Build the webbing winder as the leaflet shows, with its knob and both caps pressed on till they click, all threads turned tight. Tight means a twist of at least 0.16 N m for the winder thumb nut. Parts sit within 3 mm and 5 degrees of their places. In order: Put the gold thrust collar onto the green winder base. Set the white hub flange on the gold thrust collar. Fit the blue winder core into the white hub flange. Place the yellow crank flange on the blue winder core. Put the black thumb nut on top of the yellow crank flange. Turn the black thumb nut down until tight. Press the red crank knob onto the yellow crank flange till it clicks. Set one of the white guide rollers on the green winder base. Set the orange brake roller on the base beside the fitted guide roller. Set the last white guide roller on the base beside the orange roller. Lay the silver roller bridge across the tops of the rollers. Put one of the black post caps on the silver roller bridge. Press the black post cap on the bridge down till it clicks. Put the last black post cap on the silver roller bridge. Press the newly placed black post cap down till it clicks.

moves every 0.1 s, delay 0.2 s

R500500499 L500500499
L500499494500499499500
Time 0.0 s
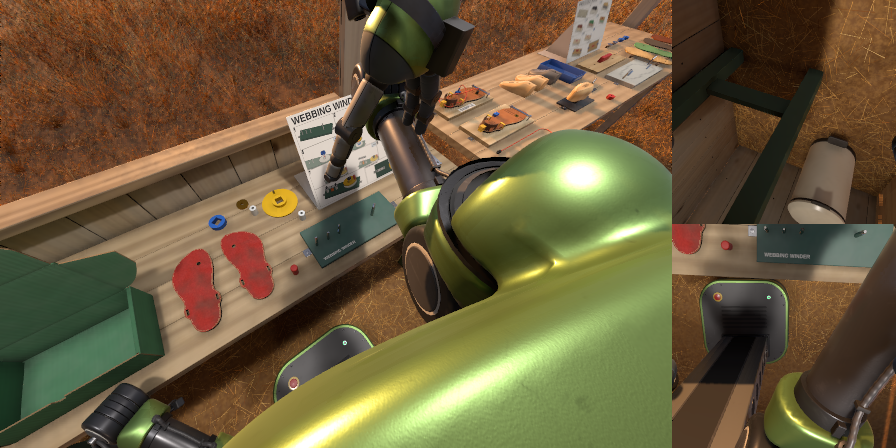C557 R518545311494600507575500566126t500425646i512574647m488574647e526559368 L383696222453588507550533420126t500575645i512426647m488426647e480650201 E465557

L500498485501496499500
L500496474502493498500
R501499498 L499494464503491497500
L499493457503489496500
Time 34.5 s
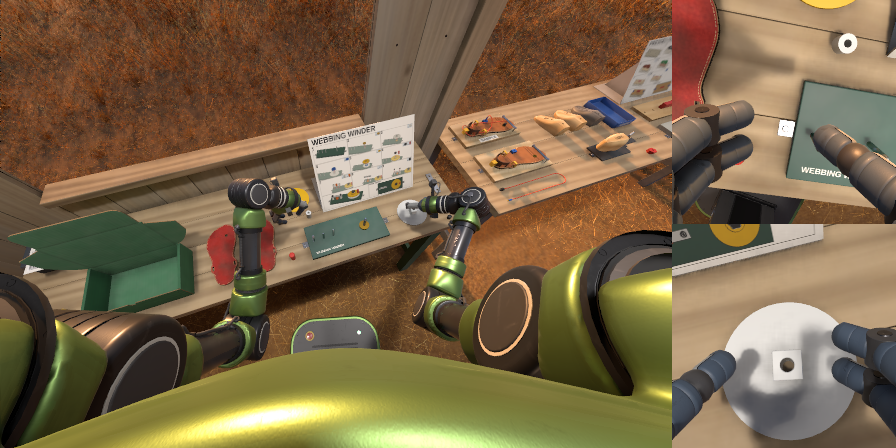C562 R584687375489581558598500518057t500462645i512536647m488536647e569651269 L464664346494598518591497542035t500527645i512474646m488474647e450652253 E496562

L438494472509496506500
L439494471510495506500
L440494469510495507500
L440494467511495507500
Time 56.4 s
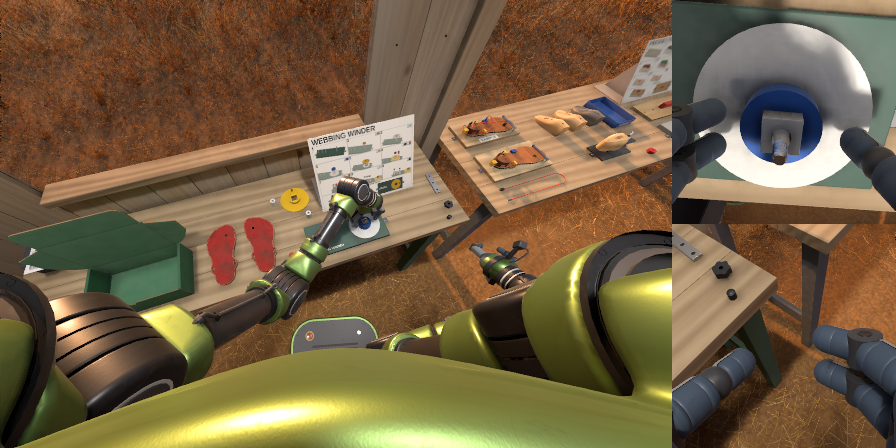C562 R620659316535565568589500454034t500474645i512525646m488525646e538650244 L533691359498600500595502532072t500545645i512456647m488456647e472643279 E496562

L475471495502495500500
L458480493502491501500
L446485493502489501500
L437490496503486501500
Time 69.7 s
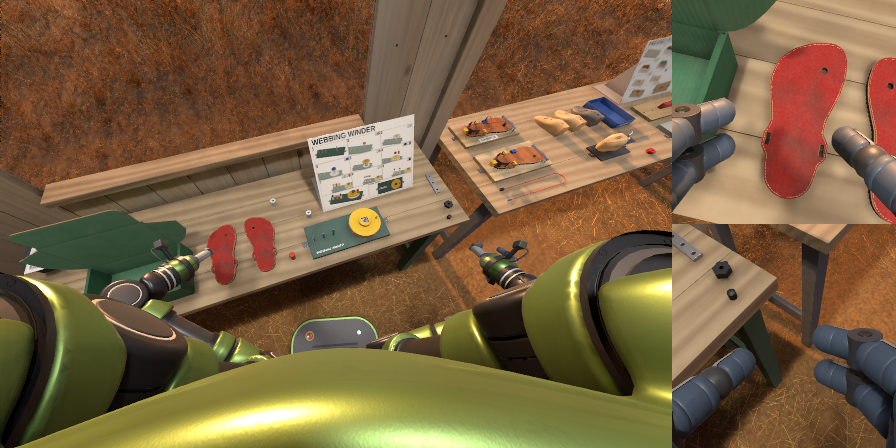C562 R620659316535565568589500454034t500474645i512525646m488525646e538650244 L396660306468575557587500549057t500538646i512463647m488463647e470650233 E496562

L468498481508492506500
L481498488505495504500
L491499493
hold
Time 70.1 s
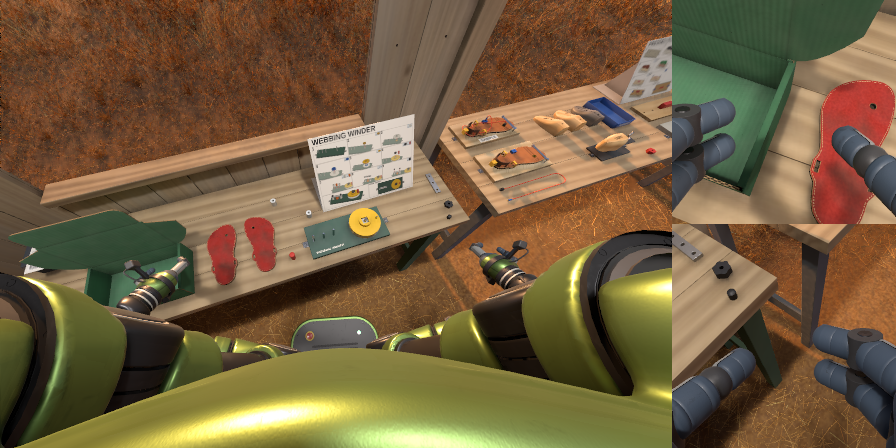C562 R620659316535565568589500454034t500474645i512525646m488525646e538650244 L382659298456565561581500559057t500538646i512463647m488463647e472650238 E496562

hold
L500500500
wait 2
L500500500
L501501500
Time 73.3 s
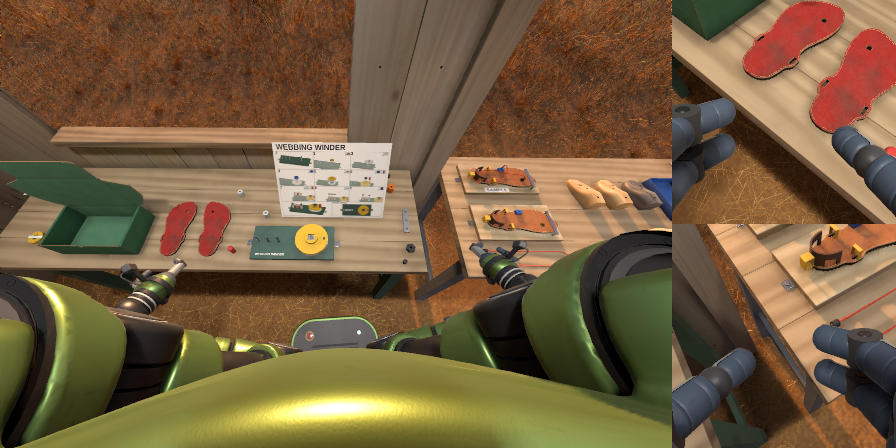C562 R620659316535565568589500454034t500474645i512525646m488525646e535650243 L381659298454564561580501560057t500538646i512463647m488463647e469650238 E496562

B509439532
B509443530
B508448527
B507453524
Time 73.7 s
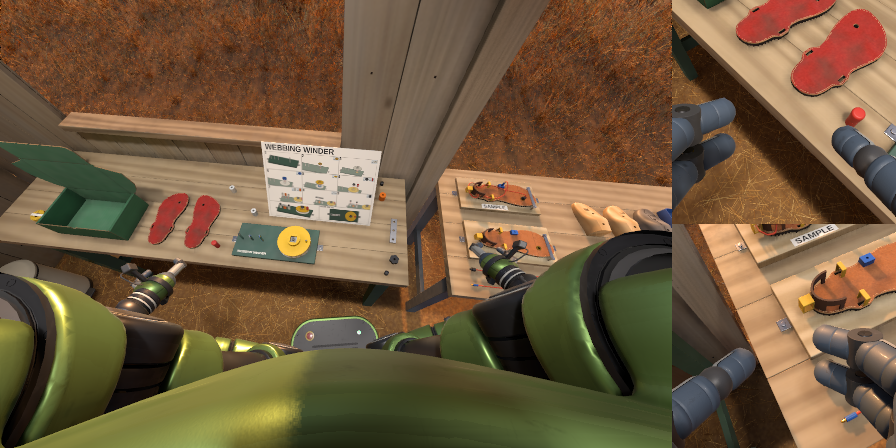C562 R620659316535565568589500454034t500474645i512525646m488525646e535650243 L381658298454564561580501560057t500538646i512463647m488463647e469650238 E496562

B506459521
B505466518
B503473514
B502481511
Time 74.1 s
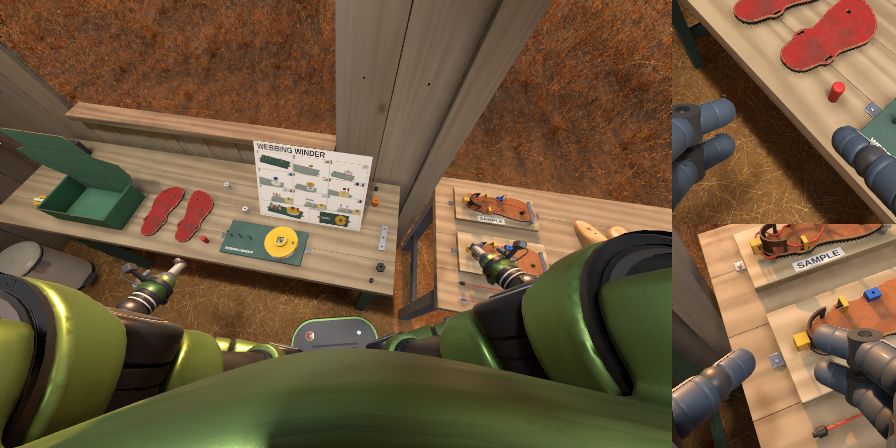C562 R619659316535565568589500454034t500474645i512525646m488525646e536650243 L381658298454564561580501560057t500538646i512463647m488463647e470650238 E496562

B502488507
hold
hold
hold
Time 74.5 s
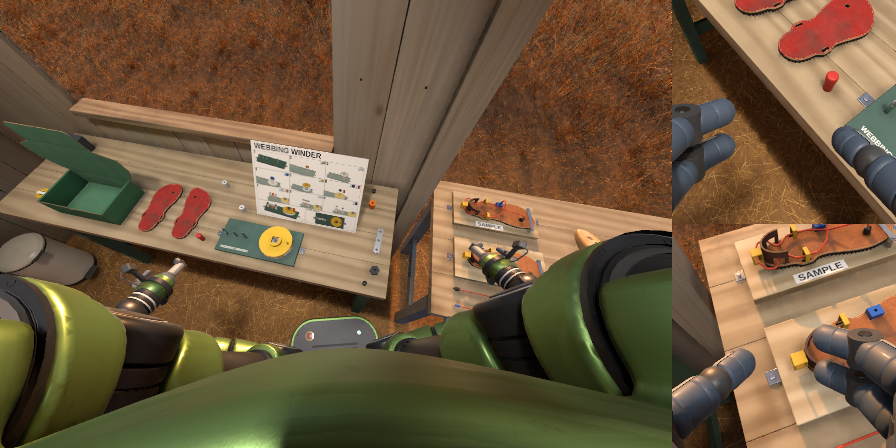C562 R619659316535565568589500454034t500474645i512525646m488525646e537650244 L380658298454564561580501560057t500538646i512463647m488463647e471650239 E496562

hold
hold
hold
hold
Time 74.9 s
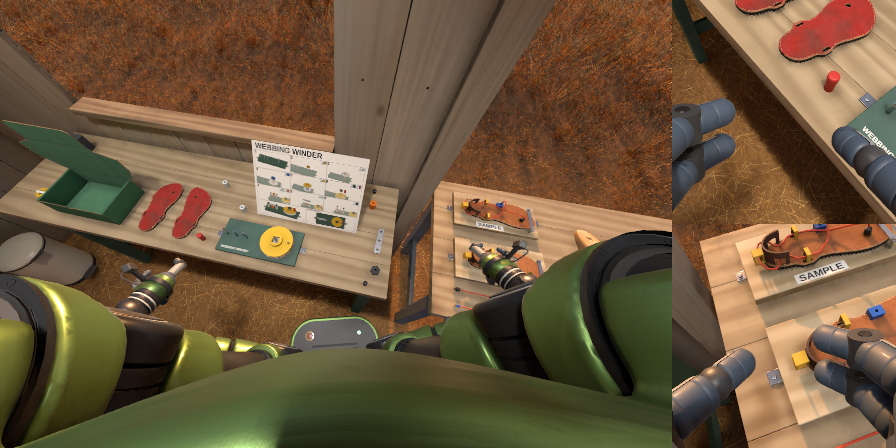C562 R620659316535564568589500454034t500474645i512525646m488525646e539650244 L381659298454564561580501560057t500538646i512463647m488463647e473650239 E496562

hold
hold
L506504510499503498500t500503500i500497500m500497500
L513508521497506496500
L521513533495509494500t500503500i500497500
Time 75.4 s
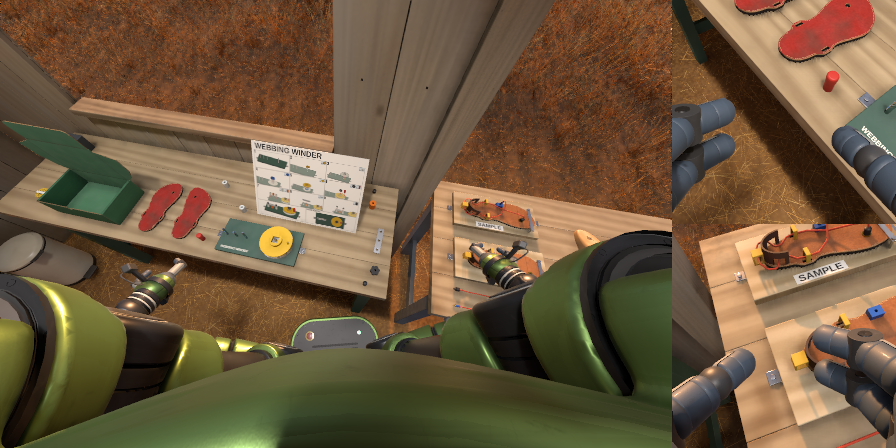C562 R620659316535565568589500454034t500474645i512525646m488525646e538650244 L381659298454564561580501560057t500538646i512463647m488463647e473650239 E496562

L527515539494510493500
L534517543493512492500
L539517544493512493500
L543517543493513493500
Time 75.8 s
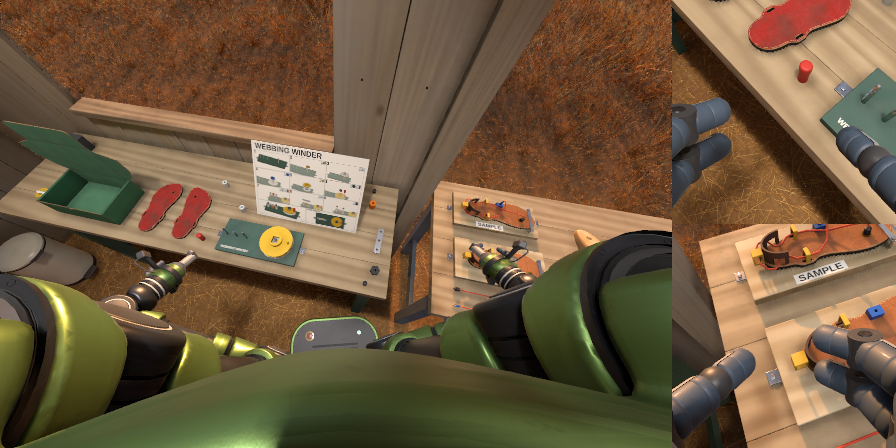C562 R620659316535565568589500454034t500474645i512525646m488525646e538650244 L387663307463570562585498553063t500540646i512461647m488461647e469651236 E496562

L546516541492512494500
L549515539492512494500
L552514536492512495500
L554514532493512495500
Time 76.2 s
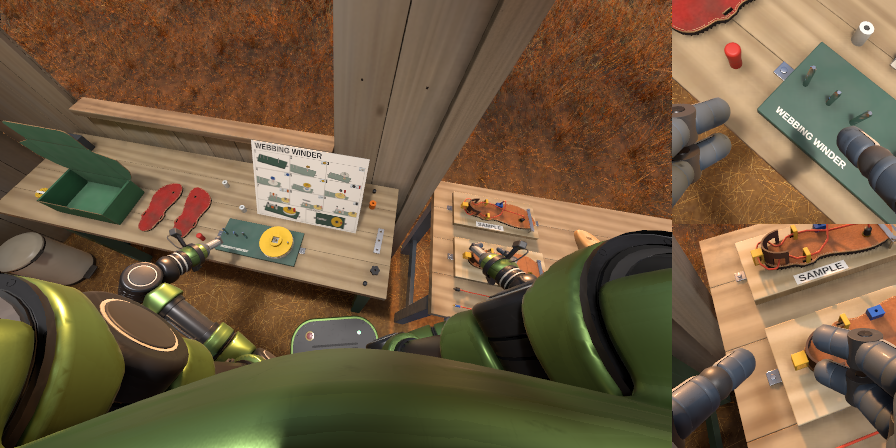C562 R620659316535565568589500454034t500474645i512525646m488525646e538650244 L401669323478578559591495540063t500541646i512460647m488461647e463652233 E496562

L556513529492512496500
L558512525492512497500
L559511523492511497500
L561511519493511498500
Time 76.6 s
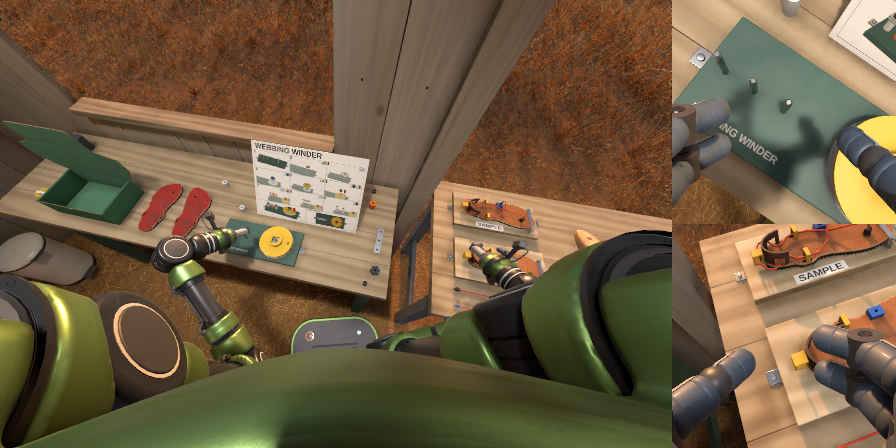C562 R620659316535565568589500454034t500474645i512525646m488525646e538650244 L420674335490584553596494528063t500541646i512460647m488461647e457652233 E496562

L562511516493511498500
L563510511493511499500
L563509508493511499500
L564508504494510499500
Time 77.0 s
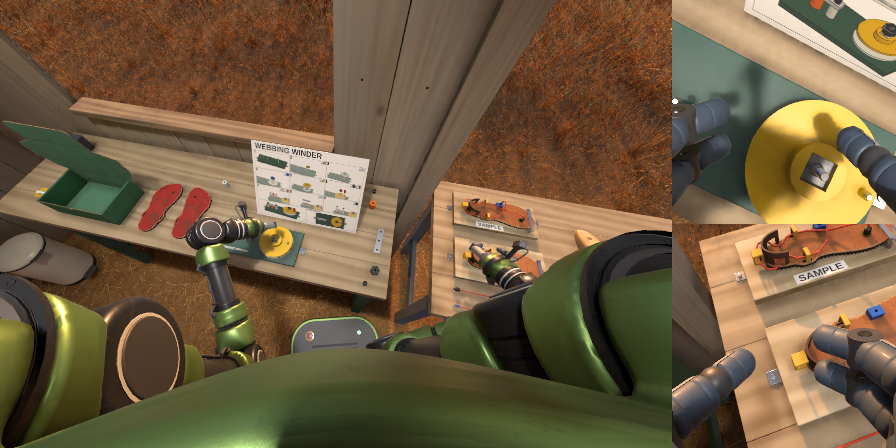C562 R620659316535565568589500454034t500474645i512525646m488525646e538650244 L441678342498589546599494516063t500541646i512460647m488461647e452653236 E496562

L564508501494510499500
L564508497494510500500
L564507494494510501500
L564507490494510501500
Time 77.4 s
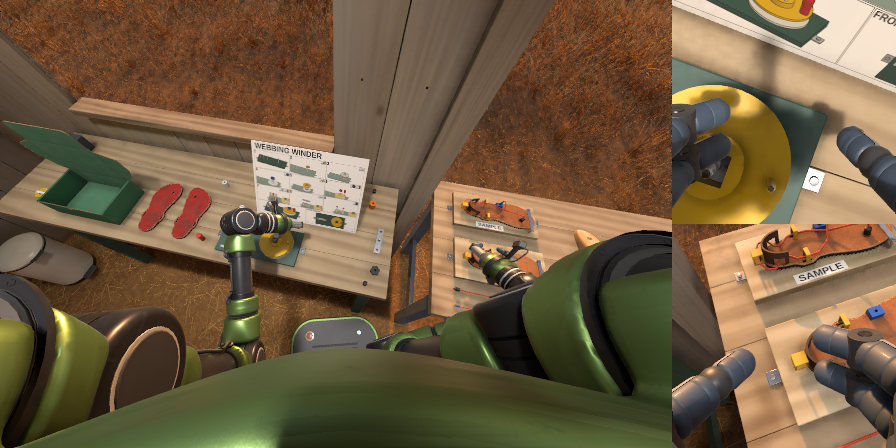C562 R620659316535565568589500454034t500474645i512525646m488525646e538650244 L463682345504592538600494504063t500541646i512460647m488461647e450653240 E496562

L563506487495510501500
L562506484495509501500
L561506481495509501500
L561505477496509501500
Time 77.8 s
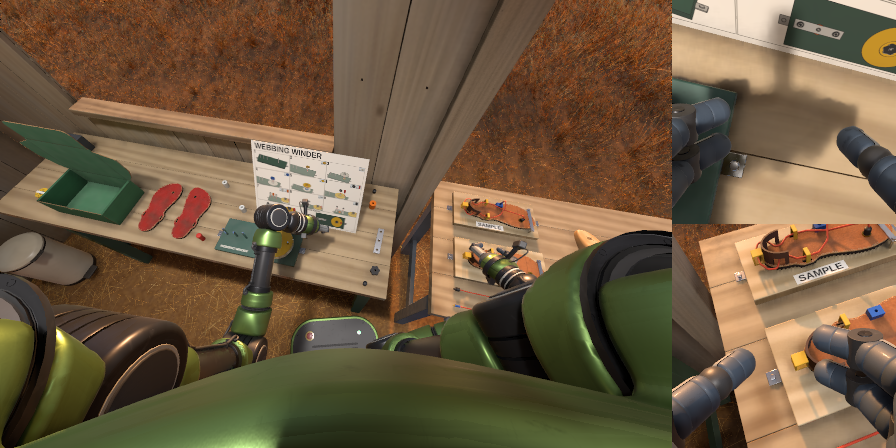C562 R620659316535565568589500454034t500474645i512525646m488525646e538650244 L485685342506595531600496493063t500541646i512460647m488461647e450653244 E496562

L559505474496509501500
L558504470496509501500
L556504468496509502500
L555504465496509502500
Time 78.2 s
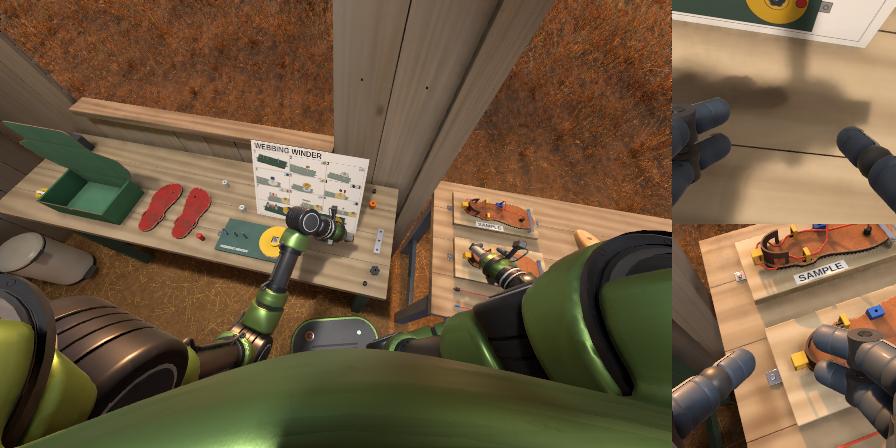C562 R620659316535565568589500454034t500474645i512525646m488525646e538650244 L506687335507597525598497482063t500541646i512460647m488461647e452653248 E496562

L552504463497508502500
L547503463497508501500
L541503464498507501500
L533501469498506501500
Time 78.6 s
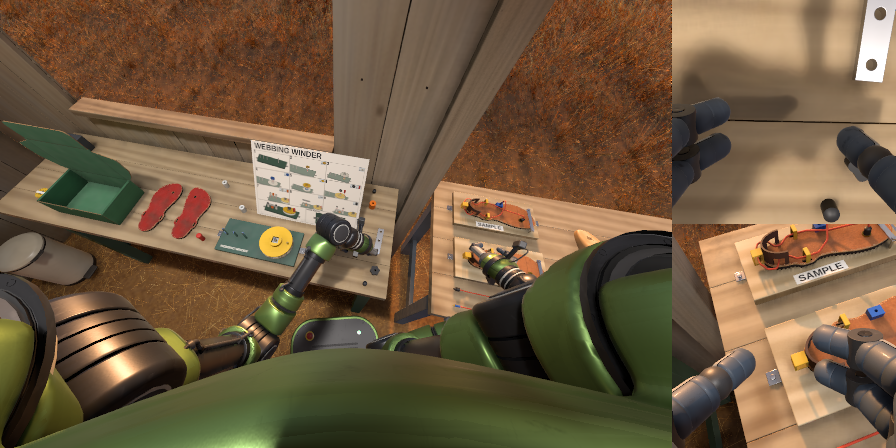C562 R620659316535565568589500454034t500474645i512525646m488525646e538650244 L526688324506598520596499472063t500541646i512460647m488461647e456653250 E496562

L526501475498505501500
L515500484499503500500
hold
L501500497
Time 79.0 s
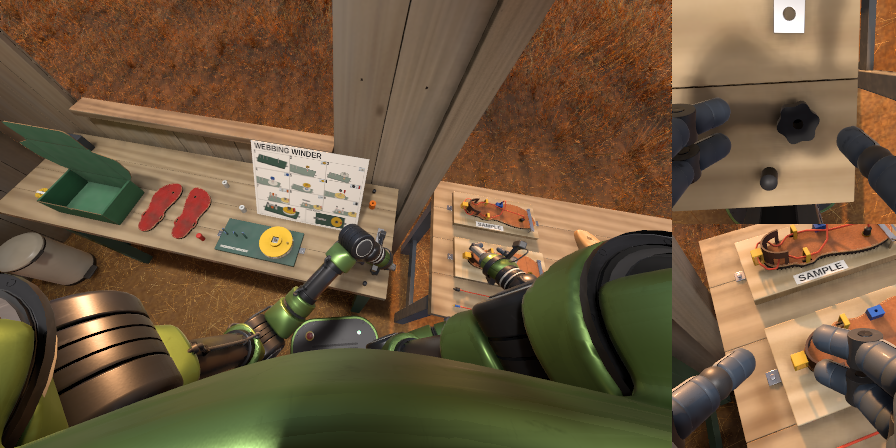C562 R620659316535565568589500454034t500474645i512525646m488525646e538650244 L539689314506598517594501465063t500541646i512460647m488461647e459652251 E496562

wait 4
L499499499
hold
hold
L499505499497500501500t500495500i500505500m500505500
L499511500494500502500
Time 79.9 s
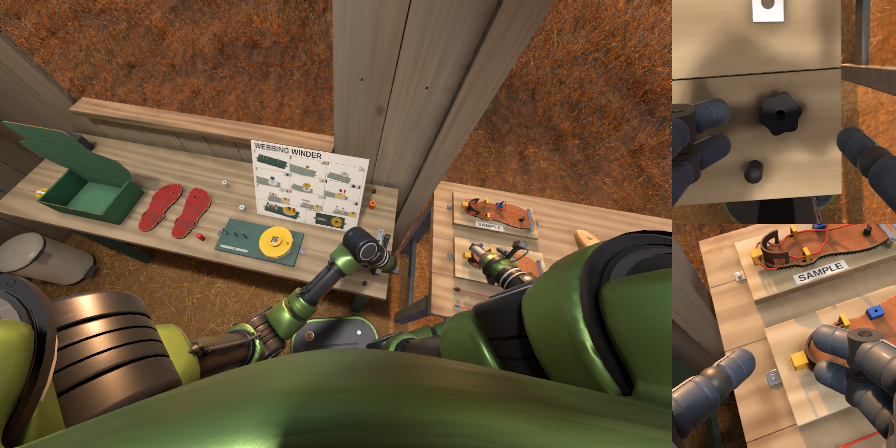C562 R620659316535565568589500454034t500474645i512525646m488525646e538650244 L541689312506598516593500464063t500541646i512460647m488461647e459652251 E496562

L499518501491500503500t500495500i500505500m500505500
L500521501491500504500t500495500i500505500m500505500
L500522501492500504500t500495500i500505500m500505500
L500522500493500503500t500495500i500505500m500505500
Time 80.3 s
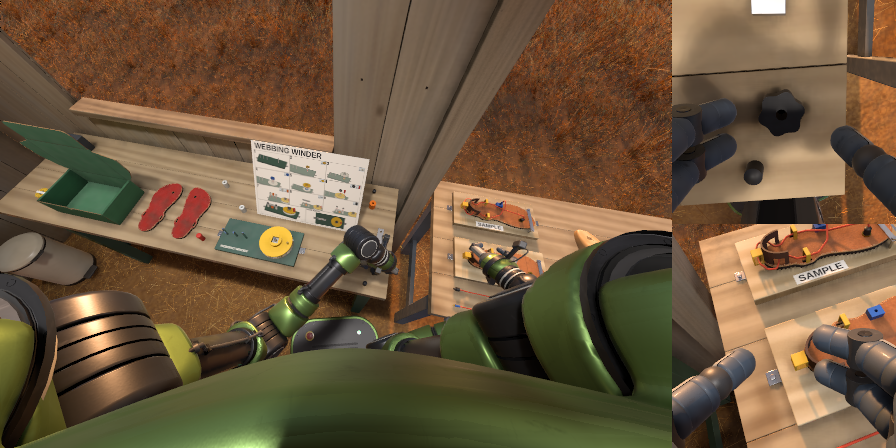C562 R620659316535565568589500454034t500474645i512525646m488525646e538650244 L541693312504599511593500464055t500536646i512464647m488465647e460652253 E496562

L500518500495500502500t500495500i500505500m500505500
L499513500496500501500t500495500i500505500m500505500
L499507500t500494500i500505500m500505500
Lt500494500i500505500m500505500
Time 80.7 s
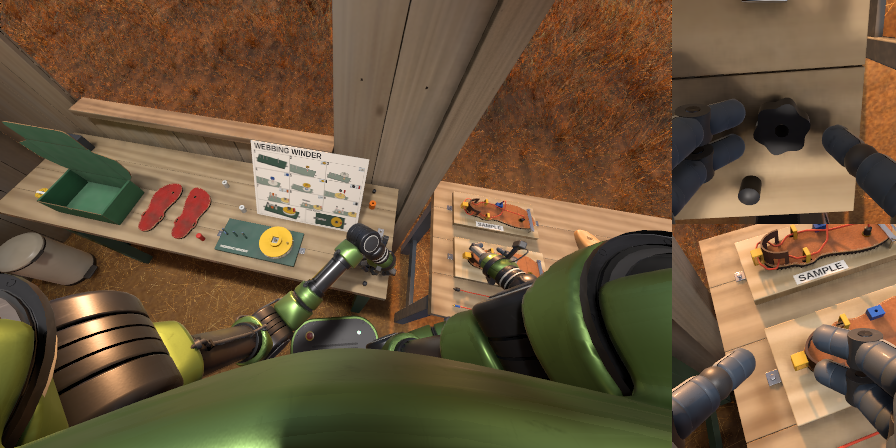C562 R620659316535565568589500454034t500474645i512525646m488525646e538650244 L541700312500600502593500464045t500531646i512470647m488470647e463651256 E496562

Lt500494500i500505500m500505500
L500499499t500494500i500505500m500505500
Lt500494500i500505500m500505500
Lt500497500i500505500m500505500
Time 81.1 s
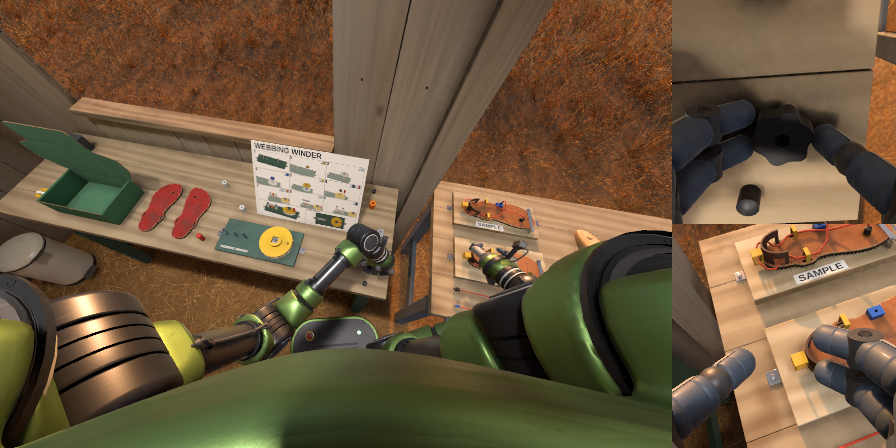C562 R620659316535565568589500454034t500474645i512525646m488525646e538650244 L540702312500600499593500464032t500524646i512475647m488475647e464651257 E496562

Lt500496499i500503499m500503499
L499498499t500490496i500507497m500507497
L497490499500499500500t500484493i500511496m500511496
L494481500500497500500t500483493i500513496m500512496
